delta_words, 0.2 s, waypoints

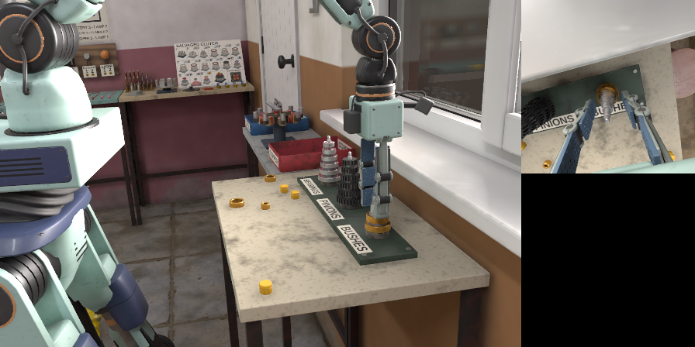R 182 326 828, 0 100 0, 16 0 -99, 50. Base. Camera 1206, -2 30 95, 100 6 0

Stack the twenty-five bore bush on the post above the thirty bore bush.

R left 31 up 8 away 1 tipaway 0 B500500500
